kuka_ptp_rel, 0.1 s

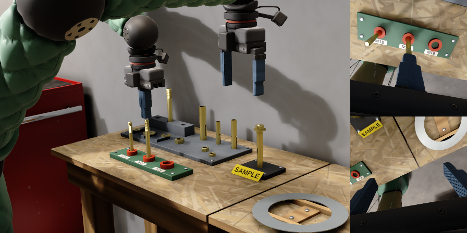R joints -12 127 27 111 127 -86 33, 619 -417 250, 0 0 -100, 0 -100 0, 110. L joints 128 21 -105 119 121 -74 104, 534 -89 131, 0 0 -100, 25 -97 0, 0. Torso joints 510. Camera -20 -1440 506, 41 87 -26, 90 -44 -5

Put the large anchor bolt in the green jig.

R: PTP_REL {A1 0.00, A2 -0.01, A3 -0.01, A4 0.05, A5 -0.02, A6 0.03, A7 0.03}
L: PTP_REL {A1 0.42, A2 0.41, A3 0.25, A4 -0.47, A5 0.63, A6 -0.77, A7 -0.74}
L: GRIP(32.0)
